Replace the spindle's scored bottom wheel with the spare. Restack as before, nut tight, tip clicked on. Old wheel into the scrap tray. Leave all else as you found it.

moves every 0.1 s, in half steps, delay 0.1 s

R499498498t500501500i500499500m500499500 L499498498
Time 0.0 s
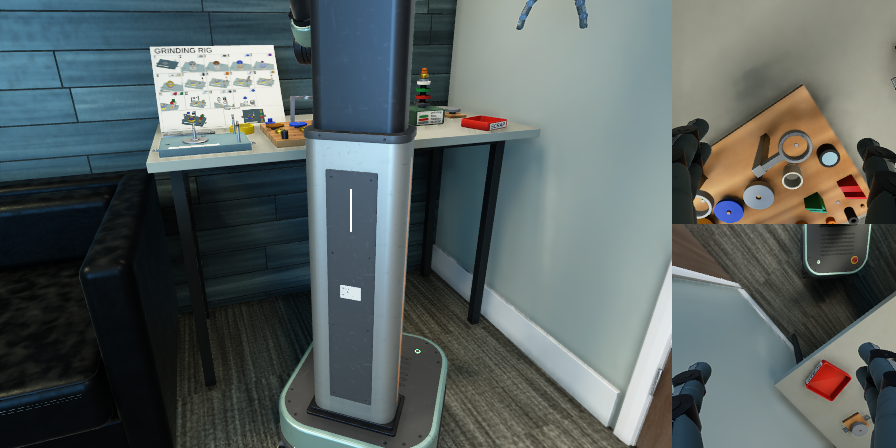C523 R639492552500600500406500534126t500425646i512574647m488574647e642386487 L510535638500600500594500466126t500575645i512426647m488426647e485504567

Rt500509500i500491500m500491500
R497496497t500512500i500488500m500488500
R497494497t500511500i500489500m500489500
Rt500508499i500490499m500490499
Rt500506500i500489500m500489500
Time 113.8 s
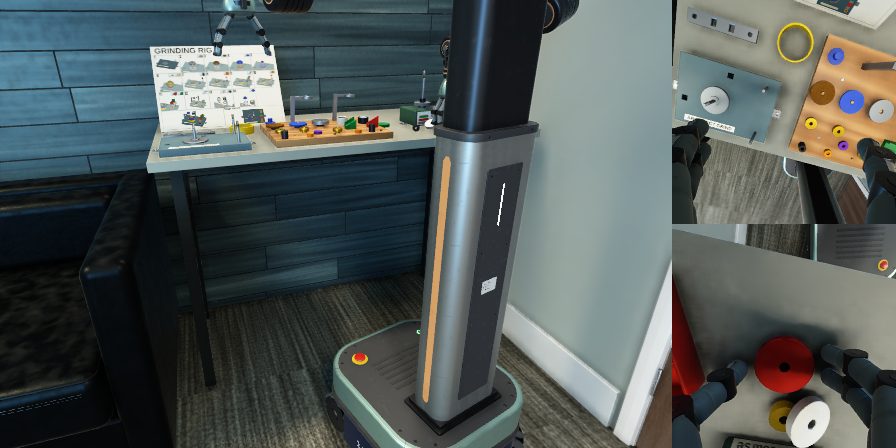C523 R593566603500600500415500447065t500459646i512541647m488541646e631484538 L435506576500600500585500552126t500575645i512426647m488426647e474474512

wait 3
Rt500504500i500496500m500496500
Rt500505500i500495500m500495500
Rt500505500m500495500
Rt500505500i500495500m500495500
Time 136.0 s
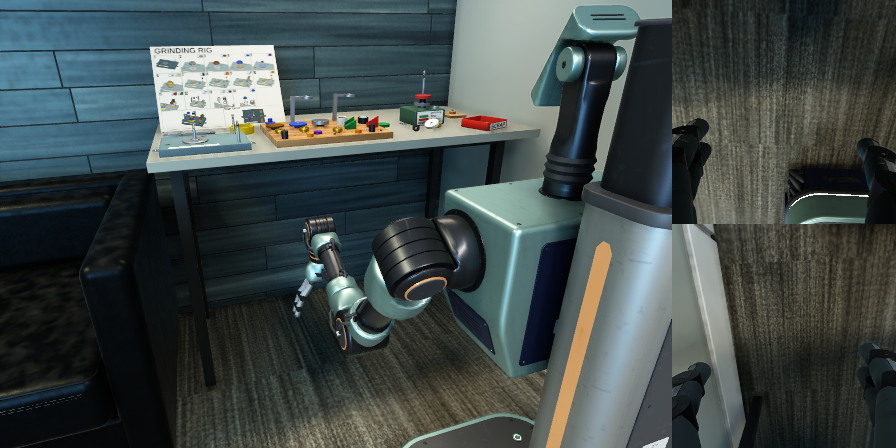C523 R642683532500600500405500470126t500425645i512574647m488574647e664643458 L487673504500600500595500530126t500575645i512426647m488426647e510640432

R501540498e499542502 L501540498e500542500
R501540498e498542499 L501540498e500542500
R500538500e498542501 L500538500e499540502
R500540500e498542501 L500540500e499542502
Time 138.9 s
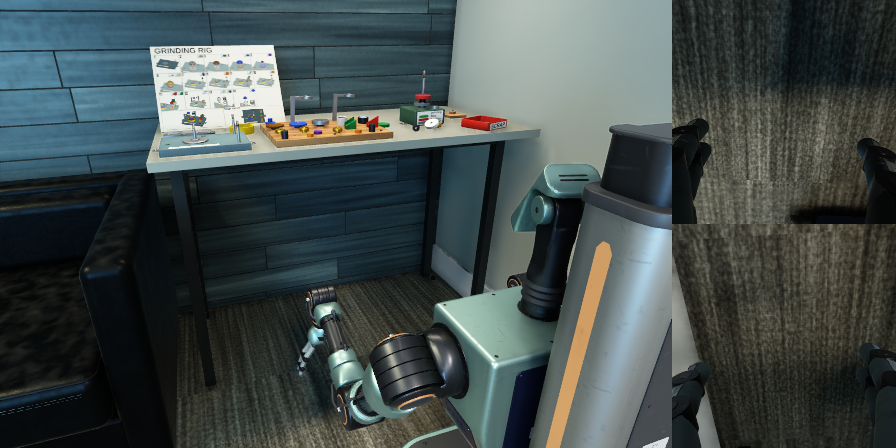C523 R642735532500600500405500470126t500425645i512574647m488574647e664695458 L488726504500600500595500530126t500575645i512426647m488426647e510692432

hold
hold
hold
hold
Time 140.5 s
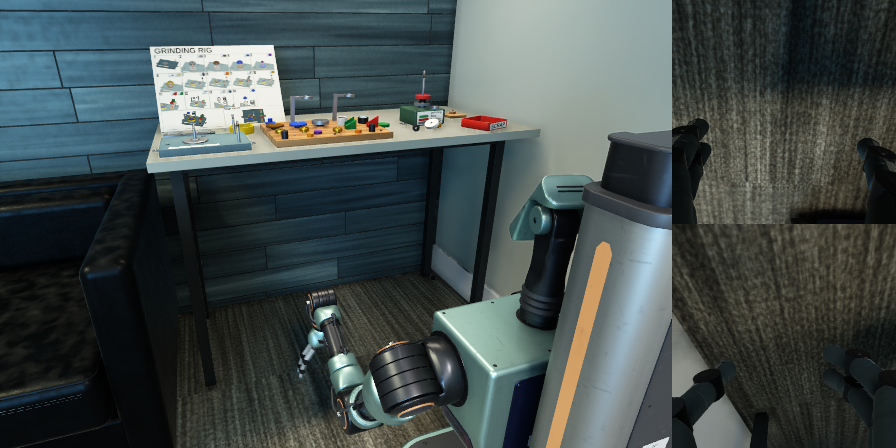C523 R640742539496597526401500483075t500449646i512541647m488541647e668700450 L488727504500600500595500530126t500575645i512426647m488426647e510695433

Rt500509500i500488500m500488500 B504500500
Rt500509500i500488500m500488500 B511499502
Rt500512500i500489500m500488500 B520499503
Rt500512500i500495500m500494500 B529499504
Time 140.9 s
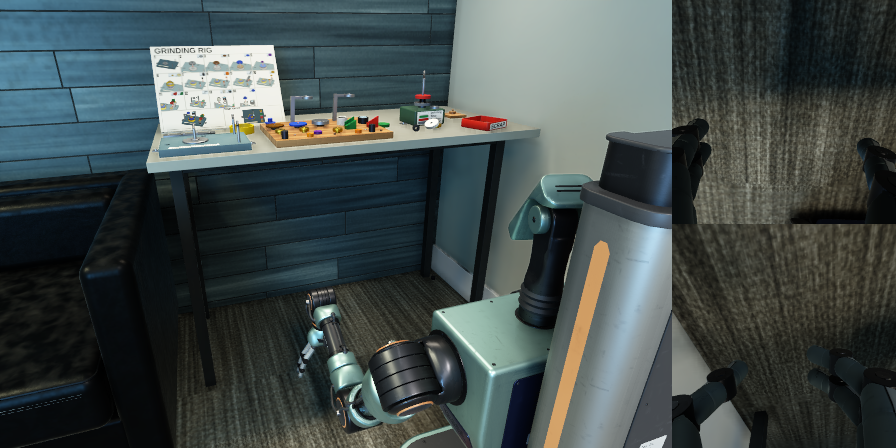C523 R639741541495597526401500483050t500460646i512526647m488527647e667700452 L487727506500600500595500530126t500575645i512426647m488426647e510695434

Rt500512500i500496500m500496500 B537498505
Rt500512500 B544498506
Rt500503499i500496499m500496499 B550497507
Rt500502500i500499500m500499500 B556497508
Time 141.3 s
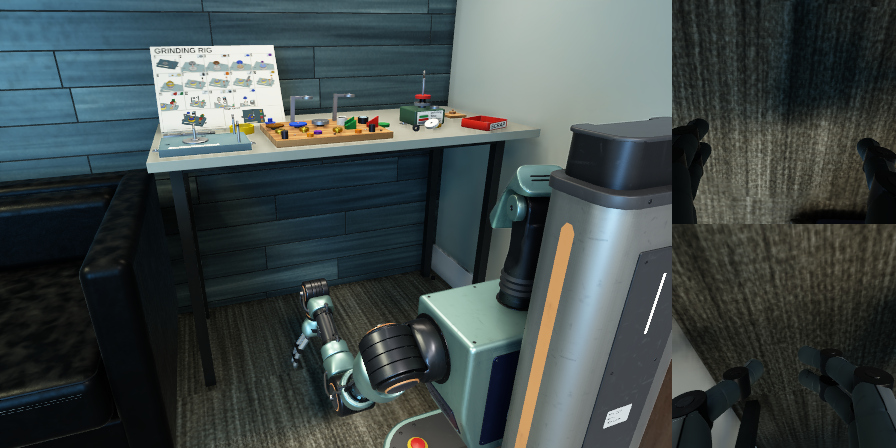C523 R633742556495597526402500482028t500475646i512520647m488520647e663700468 L481727519500600500595500531126t500575645i512426647m488426647e505695448

Rt500503499i500498499m500498499 B561497509
Rt500509498i500495499m500495499 B564498509
Rt500501500i500500501m500499500 B567497510
Rt500503499i500498499m500497499 B571497510
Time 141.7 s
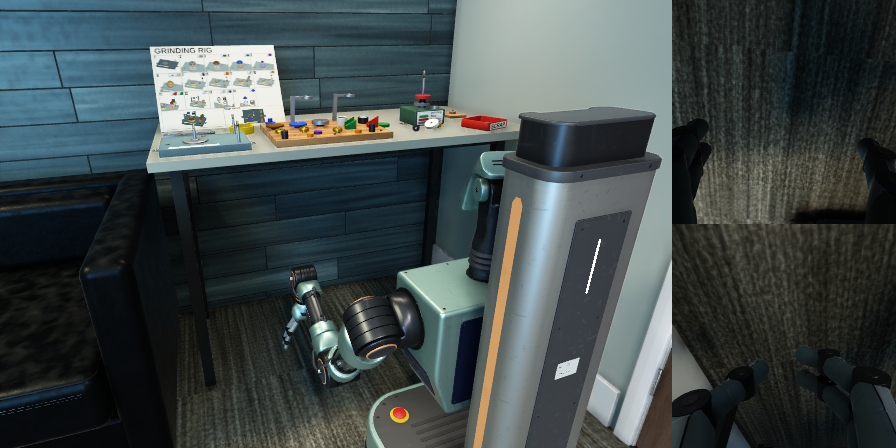C523 R622742582494597525402500479021t500479645i512517646m488517646e654700495 L472727541500600500594500534126t500575645i512426647m488426647e497695470

Rt500498501i500503501m500503501 B573497511
B572497510
Rt500499501 B570497510
B569497510
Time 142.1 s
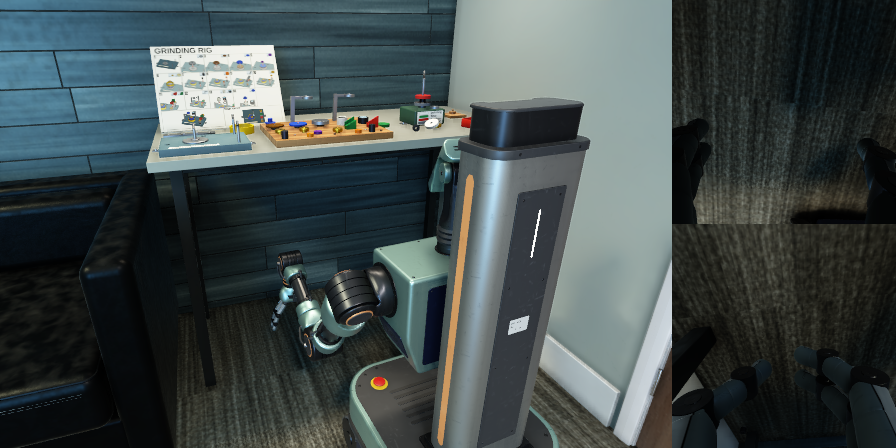C523 R608742612494597525403500476021t500480645i512518647m488517646e643700526 L459727566500600500593500537126t500575645i512426647m488426647e486695497

B565497510
B560497509
B555497508
B549497507
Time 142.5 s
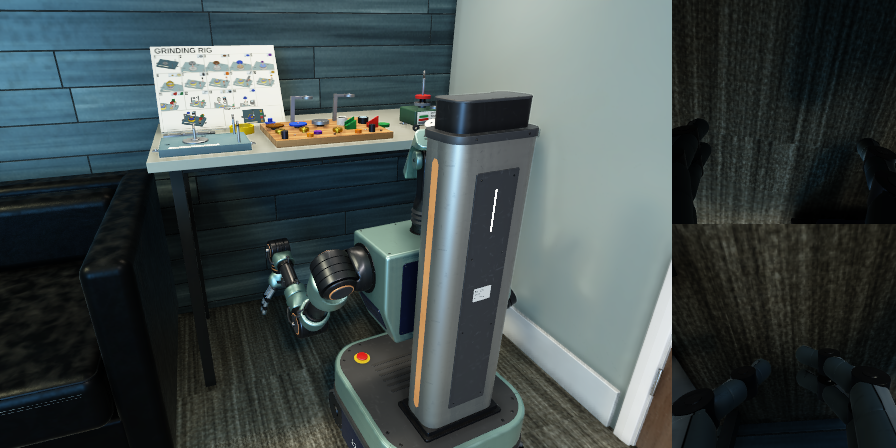C523 R595741640493597525404500473022t500480645i512519647m488519647e631700555 L446727590500600500592500539126t500575645i512426647m488426647e476695521

B542498506
B535499505
B527499504
B519499502
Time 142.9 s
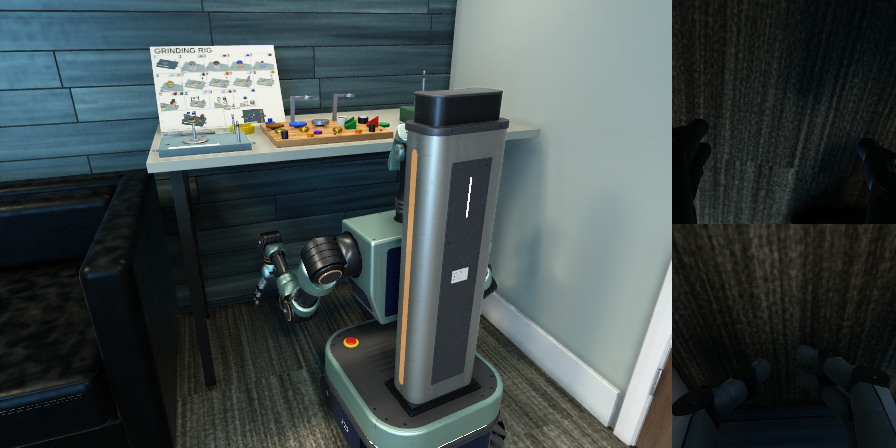C523 R585742658493597525404500471022t500480645i512519647m488519647e624700574 L438727605500600500591500541126t500575645i512426647m488426647e469695537

B510499501
hold
hold
hold
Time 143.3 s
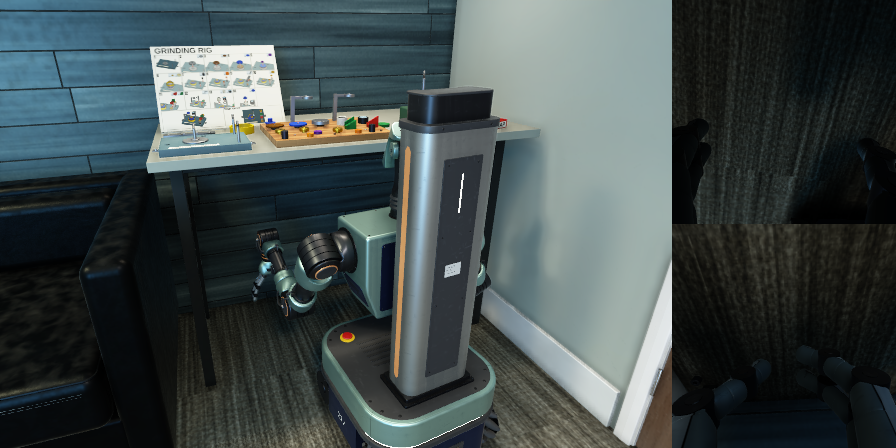C523 R583741664492597525404500471022t500480645i512519647m488519647e621700579 L436727610500600500591500542126t500575645i512426647m488426647e467695542

hold
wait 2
B500500501
B504497510
B512493527
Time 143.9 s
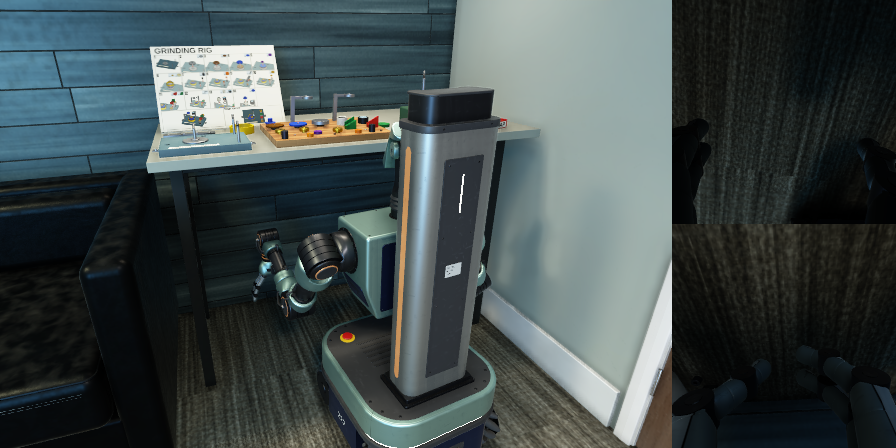C523 R583742663492597525404500471022t500480645i512519647m488519647e621700579 L436727610500600500591500542126t500575645i512426647m488426647e467695542

B520489545
B525487556
B525486559
B523487555
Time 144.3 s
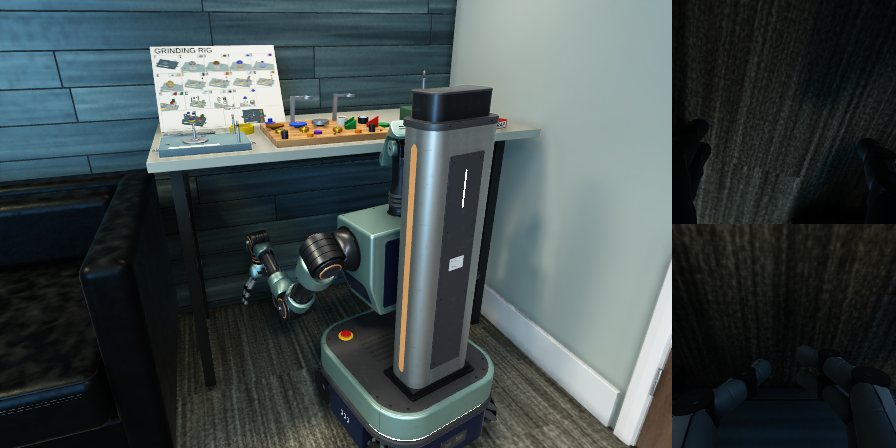C523 R565742674490597524408500460022t500480645i512519647m488519647e613700595 L425727604500600500586500552126t500575645i512426647m488426647e464695540

B518490542
B510494524
hold
hold
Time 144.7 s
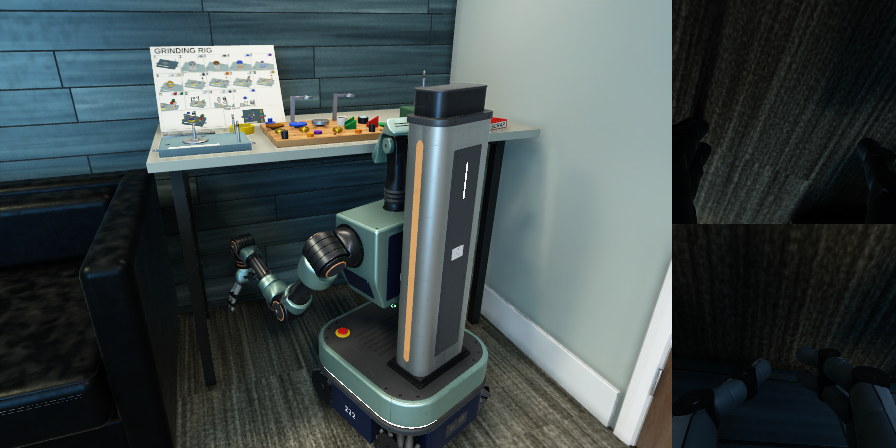C523 R544742684487597522414500449022t500480645i512519647m488519647e602700612 L414727597500600500578500562126t500575645i512426647m488426647e461695538

hold
hold
hold
hold
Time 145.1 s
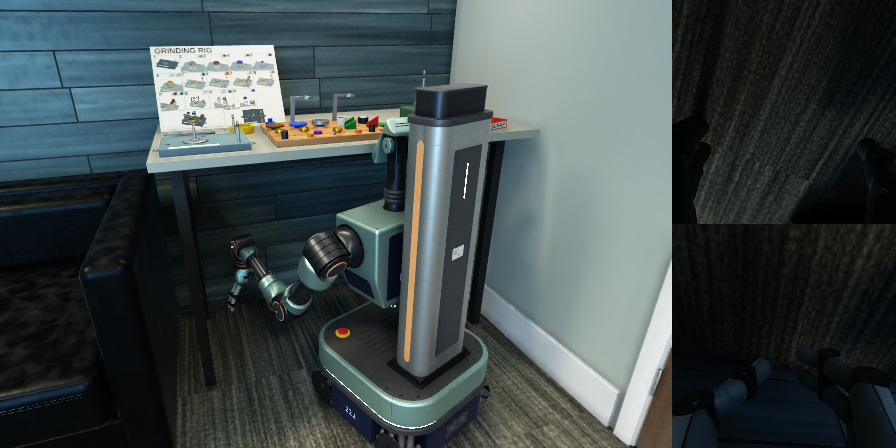C523 R544742684487597522414500449022t500480645i512519647m488519647e602700611 L414727596500600500578500562126t500575645i512426647m488426647e461695538

R520506510500506500500
R542516521500514500500
R562526531498522501500
R571530536498526501500
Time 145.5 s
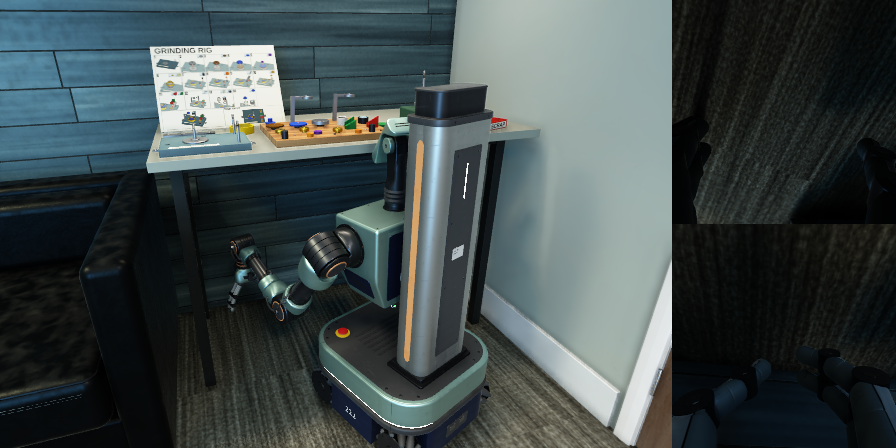C523 R550744687488597523411500455022t500480645i512519647m488519647e605699612 L414727596500600500578500562126t500575645i512426647m488426647e461695538

R576530538498526501500
R578530538498526501500
R580530541498526499500
R576530540498526499500
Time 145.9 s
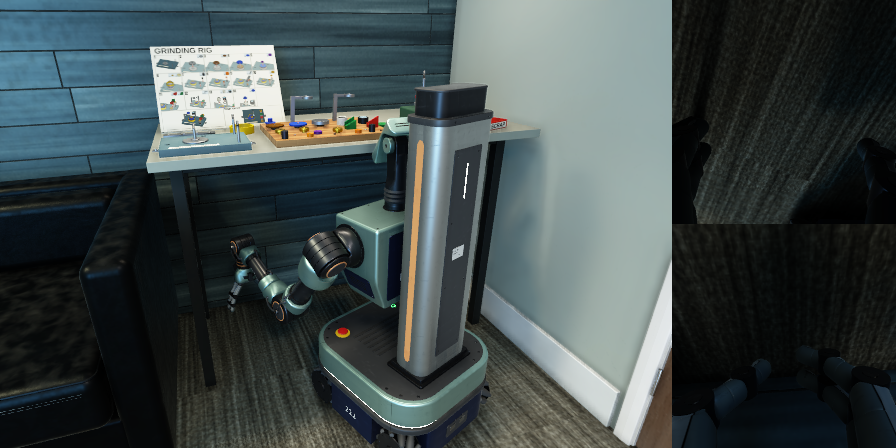C523 R566751695492597522404498473022t500480645i512519647m488519647e614693616 L414727596500600500578500562126t500575645i512426647m488426647e461695538

R574530539499526502500
R576530538499526502500
R576530538498528499500
R573528537498528499500
